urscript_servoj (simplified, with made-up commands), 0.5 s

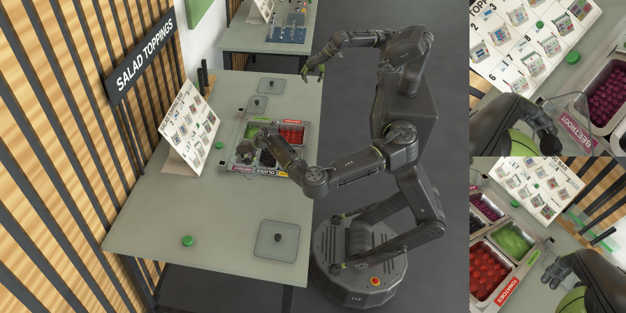R joints 69 96 -50 133 86 -70 32, 363 -339 1100, 1 0 -100, 99 15 1, 46, tips 14 16 125, 24 77 125, 7 77 125, -10 40 66, -21 39 59. L joints 75 32 -80 86 53 -62 42, 601 106 940, 0 0 -100, -96 28 0, 20, tips 16 -27 124, 23 -62 125, 6 -63 125, -10 -42 56, -22 -42 51. Torso joints 448. Base. Camera 353 1199 2019, 20 -70 -68, -97 -22 -5
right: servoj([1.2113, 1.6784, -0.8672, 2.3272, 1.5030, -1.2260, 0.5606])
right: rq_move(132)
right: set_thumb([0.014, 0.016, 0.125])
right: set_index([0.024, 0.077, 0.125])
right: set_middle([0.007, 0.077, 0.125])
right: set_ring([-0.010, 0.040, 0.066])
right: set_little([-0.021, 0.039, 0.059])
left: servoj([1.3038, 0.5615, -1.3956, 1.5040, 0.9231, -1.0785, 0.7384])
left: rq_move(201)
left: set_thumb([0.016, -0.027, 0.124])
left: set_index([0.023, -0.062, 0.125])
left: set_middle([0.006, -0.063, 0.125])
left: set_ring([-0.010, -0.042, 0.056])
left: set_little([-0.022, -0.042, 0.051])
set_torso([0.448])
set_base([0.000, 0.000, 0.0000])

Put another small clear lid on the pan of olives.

right: servoj([1.2115, 1.6775, -0.8671, 2.3275, 1.5022, -1.2267, 0.5614])
right: set_middle([0.006, 0.078, 0.125])
left: servoj([1.2743, 0.4966, -1.4099, 1.5555, 1.0354, -0.9916, 0.4726])
left: rq_move(241)
left: set_thumb([0.016, -0.044, 0.119])
left: set_index([0.022, -0.055, 0.123])
left: set_middle([0.006, -0.053, 0.122])
left: set_little([-0.022, -0.041, 0.051])
set_base([0.000, 0.000, 0.0001])
